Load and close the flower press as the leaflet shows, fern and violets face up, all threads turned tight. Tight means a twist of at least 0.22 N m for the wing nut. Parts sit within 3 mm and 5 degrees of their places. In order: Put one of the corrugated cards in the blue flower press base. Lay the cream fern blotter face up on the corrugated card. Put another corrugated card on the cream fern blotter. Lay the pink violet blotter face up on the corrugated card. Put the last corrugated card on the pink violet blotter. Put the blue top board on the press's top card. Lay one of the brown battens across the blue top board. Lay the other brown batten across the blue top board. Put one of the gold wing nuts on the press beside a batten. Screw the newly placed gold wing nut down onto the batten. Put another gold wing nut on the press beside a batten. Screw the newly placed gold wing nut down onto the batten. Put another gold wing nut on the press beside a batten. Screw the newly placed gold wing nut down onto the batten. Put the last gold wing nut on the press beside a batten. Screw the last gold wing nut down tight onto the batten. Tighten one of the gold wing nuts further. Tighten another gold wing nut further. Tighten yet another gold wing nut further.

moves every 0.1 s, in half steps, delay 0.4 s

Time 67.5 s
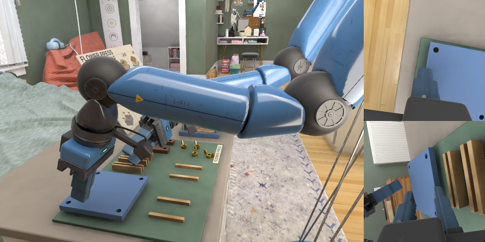C521 R465575389441544433512587547030e577530441 L449575352467594508525500597000e548530346

L501520503
L501526503
L500524500501502498500
L500518500
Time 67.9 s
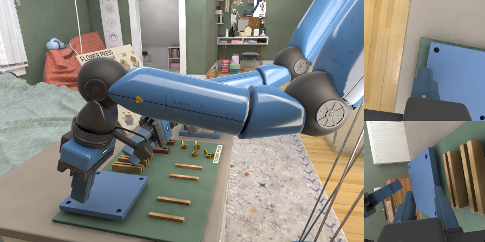C521 R465575389441544433512587547030e577530441 L449576352467594508525500597000e548530346

L499512497
L501510498
L501508498
L500506500
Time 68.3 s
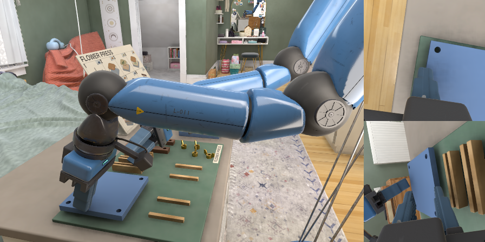C521 R465575389441544433512587547030e577530441 L449582352467594509525500597000e548530346

L500504500
hold
hold
hold
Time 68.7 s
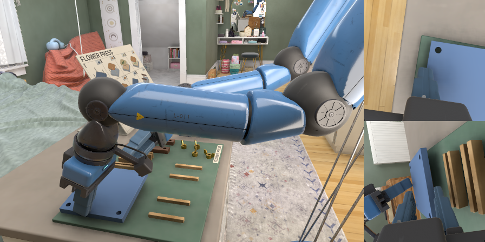C521 R465575389441544433512587547030e577530441 L449583352467594509525500597000e548530346

R497502496503500499500
R494504494505500498500
R488508489510500498500
R484512483513500498500
R484514483511500497500
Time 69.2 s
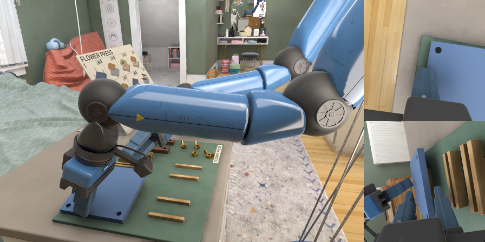C521 R465575388441545433512587547030e576530441 L449584352467594509526500597000e548530346

R484514483506500497500
R486512484
R489510487502500501470
R492506494
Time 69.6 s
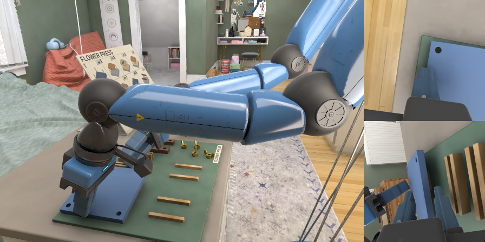C521 R462577385442550436513583554030e572527439 L449584352467594509526500597000e548530346

R496504495
hold
hold
hold
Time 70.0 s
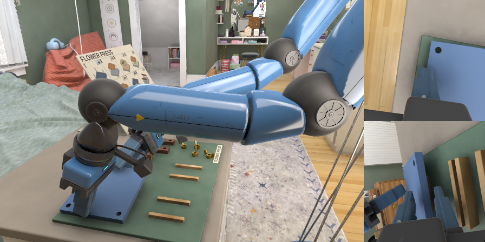C521 R460580382442552437514582556030e567523436 L449584352468594509526500597000e548530346

hold
R500504500503500499500
hold
hold
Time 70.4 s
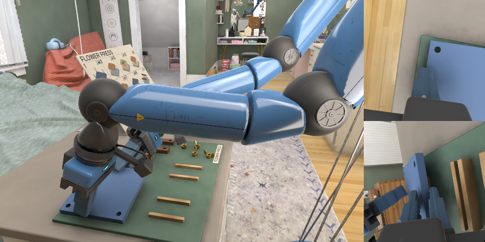C521 R459580382442552437514583555017e566523436 L449584352467594509526500597000e548530346

L499494497
L498488495
R500500500 L497476492
R499496497 L497464489
R499488493 L496456486
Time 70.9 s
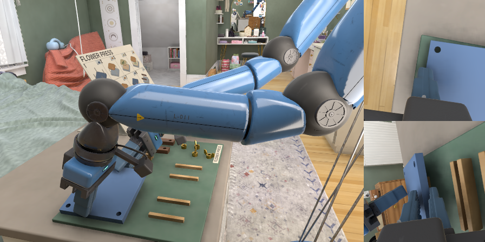C521 R459580382442551437514583554017e566523436 L449583352468594509526500597000e548530346

R498480490 L496450486
R498474487 L498448487
R496472486 L498454490
R496472486 L499468493
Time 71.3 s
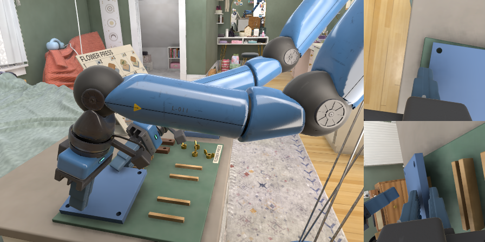C521 R459578381442552437514582555017e567523436 L449576350467594509526500597000e547529345

R496470486 L498480495
R497468489 L498490499
R498466495 L500496500
R499464497
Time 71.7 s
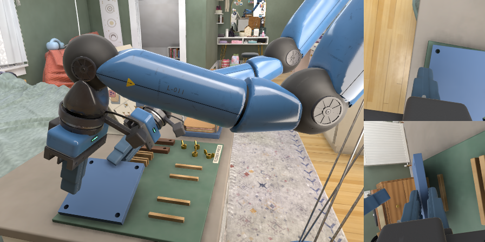C521 R458572379442552437514582555013e568523435 L448566347467594509526500597000e545528344

R499464497
R501474498
R500484500
hold
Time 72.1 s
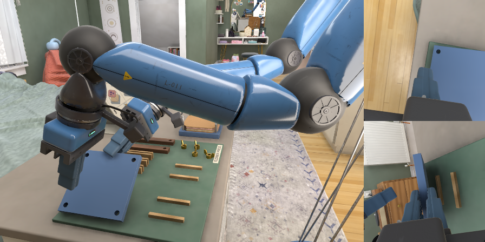C521 R458565377442553438515582556012e568524435 L448565347467594509526500597000e545528344

R500496500
hold
hold
hold
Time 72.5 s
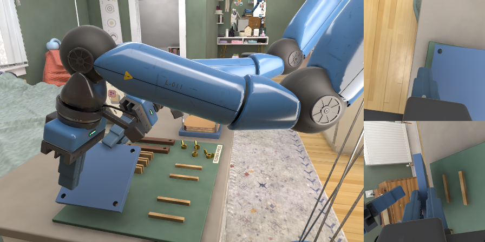C521 R458562377442553438514582556012e569524435 L448565347467594509526500597000e545528344

hold
hold
hold
L502498501
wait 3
R508496511497500501500
R516494526
R528492549497500501500
R539488568495500502500
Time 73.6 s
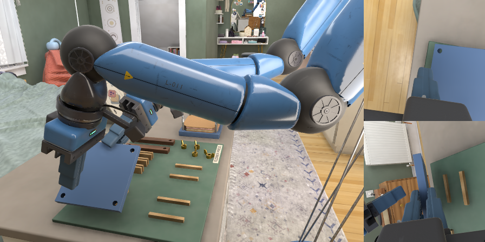C521 R458562377442553438514582556012e569524435 L448565347467594509526500597000e545528344

R548486580492500503500
R552486586492500503500
R553490589492500503500
R552492591490500502500
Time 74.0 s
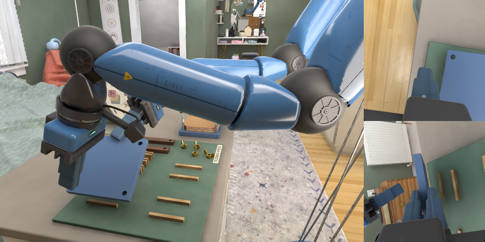C521 R463560387442551437514583554012e576530440 L448565347468594509526500597000e545528344

R552494591489500503500
R553496589488500505500
R553500589486500504500
R552500591485500503500
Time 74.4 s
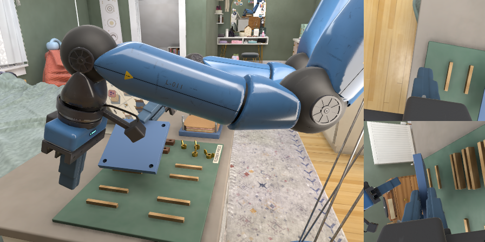C521 R475558407441546434513586549012e590537448 L448565347467594509526500597000e545528344

R552502591485500503500
R552504591484500505500
R553506589482500504500
R553508589482502504500
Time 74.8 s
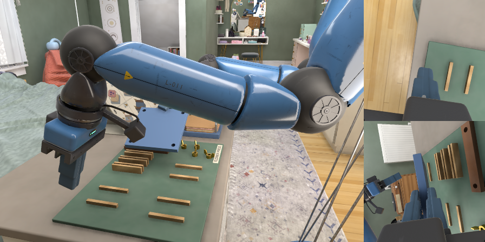C521 R487558427440538430510591540012e601540453 L448565347467594509526500597000e545528344

R552510591481502506500
R551512588479500505500
R550514590477500506500
R550516590477500506500
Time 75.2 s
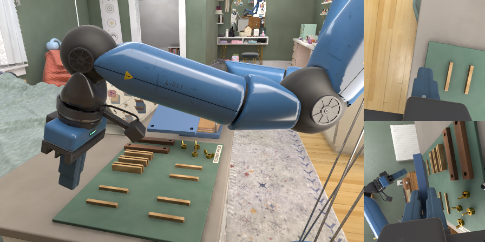C521 R499559447438527426508596528012e607541456 L448565347467594509526500597000e545528344

R546520583478500507500
R542522574479502505500
R529522552485502503500
R516522529492500503500
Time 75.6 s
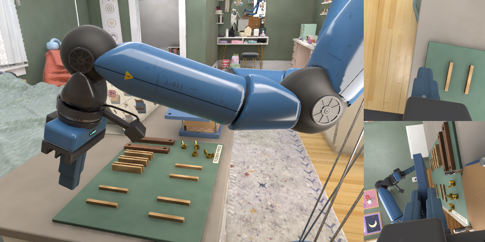C521 R510562467437512423503599512012e607540461 L448565347467594509526500597000e545528344

R507518513495500502500
R503512504497500501500
hold
hold
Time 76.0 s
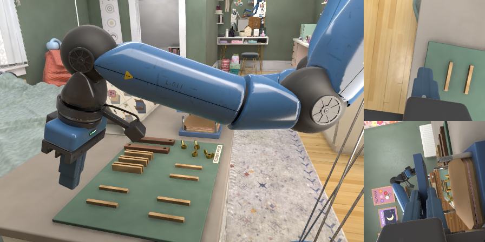C521 R517567478437501423500600501012e604539468 L448565347467594509526500597000e545528344

hold
hold
R500500500
R500502500
R499504502
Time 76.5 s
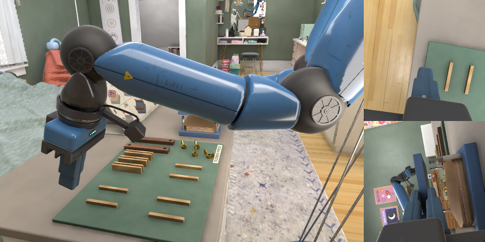C521 R518569479437500423500600500012e604538469 L448565347467594509526500597000e545528344

R499506502500498500500
R499508502
R499508502
R500510500
R500510500
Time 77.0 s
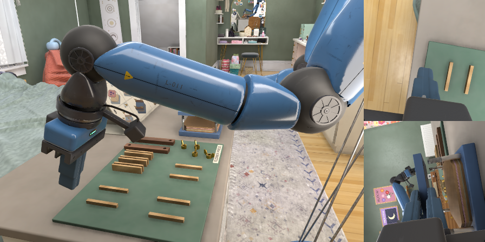C521 R517570479437500422500600500012e603538470 L448565347467594509526500597000e545528344

R500510500501500498500
R500510500504500497500
R500510500505500498500
R500510500507500499500
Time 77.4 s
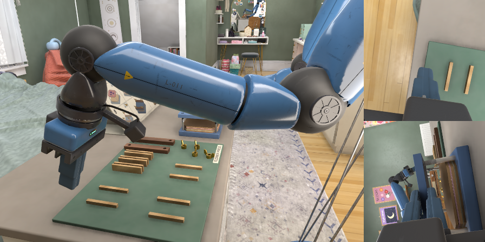C521 R517572479438501422500600501012e602537471 L448565347467594509526500597000e545528344

R500508500
R501506498503500499500
hold
hold
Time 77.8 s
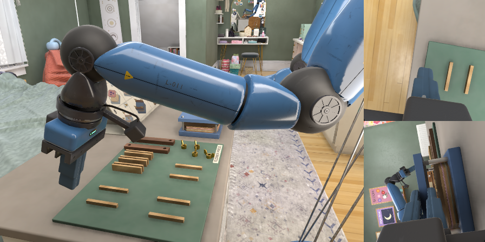C521 R517575479438504422502600504012e602537471 L448565347467594509526500597000e545528344

R502498501
hold
hold
hold
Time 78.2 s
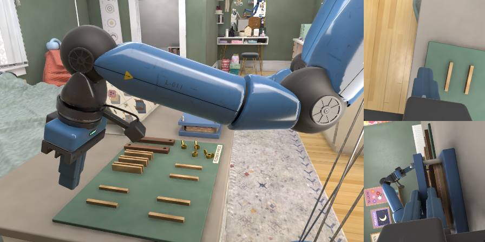C521 R517576479438507422502600507012e602537471 L448565347467594509526500597000e545528344

R500498500500500500510
R500498500500500500508
hold
hold
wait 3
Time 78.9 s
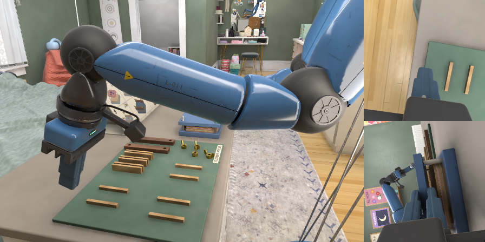C521 R517576479438507422502600507012e602537471 L448565347467594509526500597000e545528344

R500500500503500499500
R500500500507500499500
R502500501515502497500
R501500503523502494500
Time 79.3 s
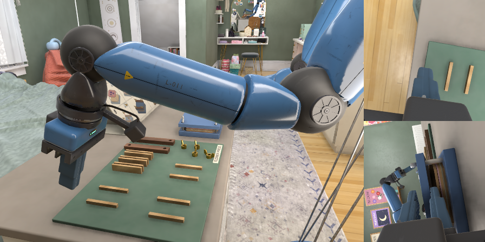C521 R517576479438507422502600507020e602537471 L448565347467594509526500597000e545528344

R503500504529500493500
R502500505531500492500
R502504505525500495500
R501506503515500497500
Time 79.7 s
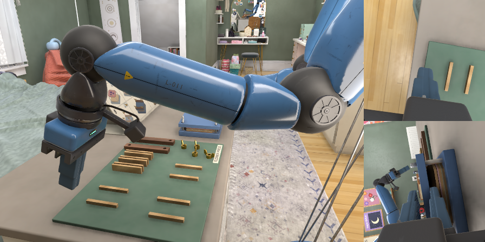C521 R517576479437517424505598518019e604539468 L448565347467594509526500597000e545528344

R501508503
R501510503503500499500
R502510513
R505504521
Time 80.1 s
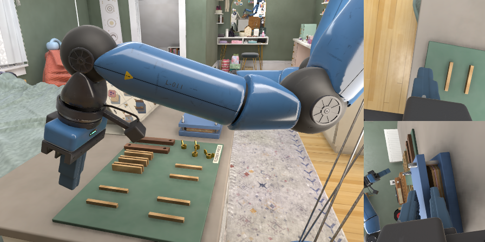C521 R518577480439534429510593536020e607540465 L448565347467594509526500597000e545528344

R507500522
R505500516
R503500508
hold
